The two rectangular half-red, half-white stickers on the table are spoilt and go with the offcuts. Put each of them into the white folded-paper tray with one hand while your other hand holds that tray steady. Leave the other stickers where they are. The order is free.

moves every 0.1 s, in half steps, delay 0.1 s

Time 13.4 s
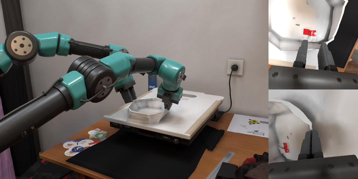C517 R534605526499588547589522459002 L491598528532593481451500413026

L402498518495522496500
L401506519496524494500
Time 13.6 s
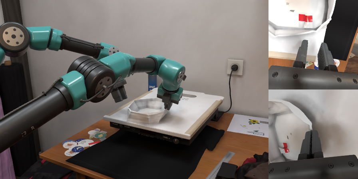C517 R534605526499588547589522459002 L480598530532592477444499417026

L406516519493524495500
L410532518493522495500
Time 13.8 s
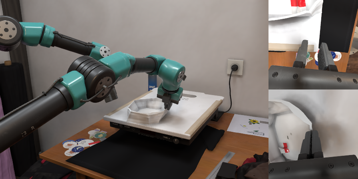C517 R534605526499588547589522459002 L469599533532591472437499423026

L420548516495522496500
L429564513495522496500
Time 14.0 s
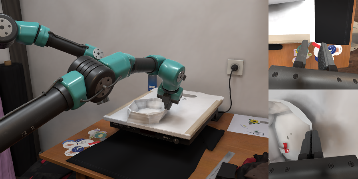C517 R534605526499588547589522459002 L460603535532589468430499428026

L443578509495524496500
L457588508496524494500
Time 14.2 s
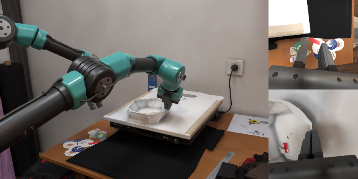C517 R534605526499588547589522459002 L453610536530588463424499435026

L468590505496522494500
L478584503495518496500
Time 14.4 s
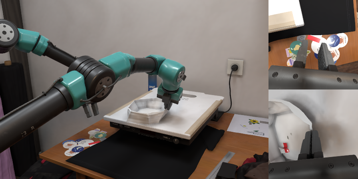C517 R534605526499588547589522459002 L448620537529587459419500442026

L483570500497516497500
L487550502499512497500
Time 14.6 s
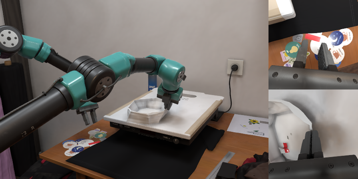C517 R534605526499588547589522459002 L446629537527585455415500447026

L493534502498508499500
L497516501
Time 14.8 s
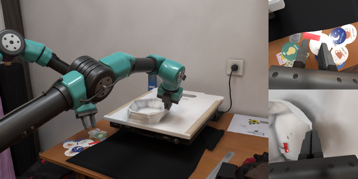C517 R534605526499588547589522459002 L445634537526585454413500451026

hold
hold
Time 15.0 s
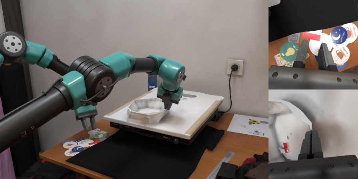C517 R534605526499588547589522459002 L445635537526585453412500452026

hold
L505510491
L512518483
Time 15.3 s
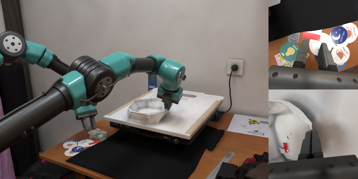C517 R534605526499588547589522459002 L445635537526585453412500452026

L520528475
L523536472
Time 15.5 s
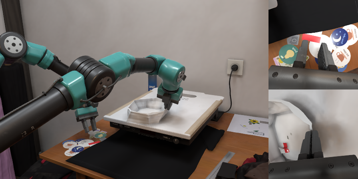C517 R534605526499589547589522459002 L446637535525585453412500452026

L519538477
L511534487
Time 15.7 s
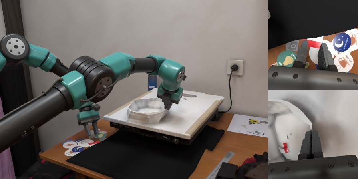C517 R534605526499589547589522459002 L448641532525585453412500452026

L504524495
L501512498
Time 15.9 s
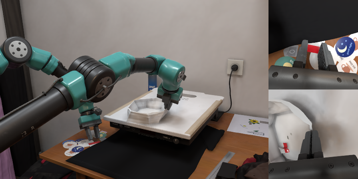C517 R534605526499588547589522459002 L450645531525585453412500452026

L500506500
hold
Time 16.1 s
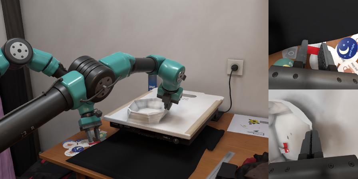C517 R534605526499588547589522459002 L450646530525585453412500452026

hold
hold
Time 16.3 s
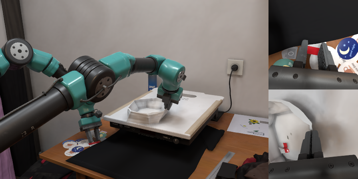C517 R534605526499588547589522459002 L450647530525585453412500452026

L500502500
L500508500
L500514500500502500500
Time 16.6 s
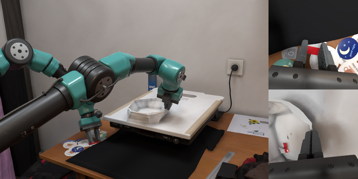C517 R534605526499588547589522459002 L450647530526585453412500452026

L500518500
L500520500
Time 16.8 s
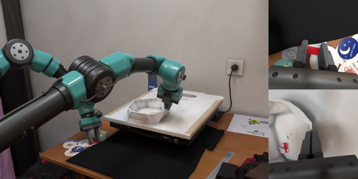C517 R534605526499588547589522459002 L450647530525585453412500452026

L500522500
hold
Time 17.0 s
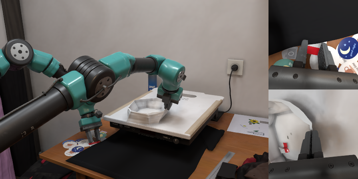C517 R534605526499588547589522459002 L450647531525585453412499452026

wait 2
L499522497
L499522497500502500500
hold
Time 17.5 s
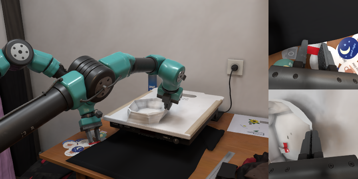C517 R534605526499588547589522459002 L450647531525585453412499452026

hold
hold
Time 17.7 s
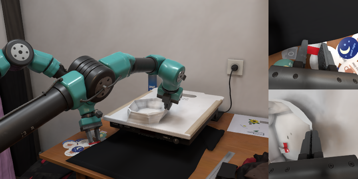C517 R534605526499588547589522459002 L450647531524585453412499453026

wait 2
L499524497
L499524497500502500490
L499524497500502500490
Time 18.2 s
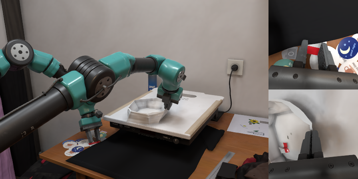C517 R534605526499588547589522459002 L450647531524585453412499453026

L501522498500500500490
L501522498502500501491
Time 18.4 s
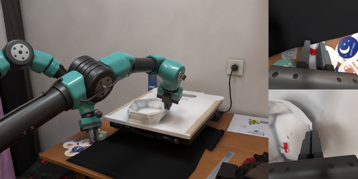C517 R534605526499588547589522459002 L450647531524585452412498453017

L501524498503500499491
L501524498501500498491
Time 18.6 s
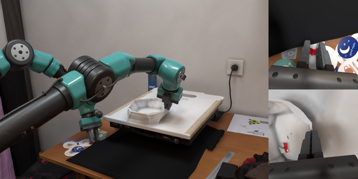C517 R534605526499588547589522459002 L450647531523585453412498453017

hold
L501522496501500498494
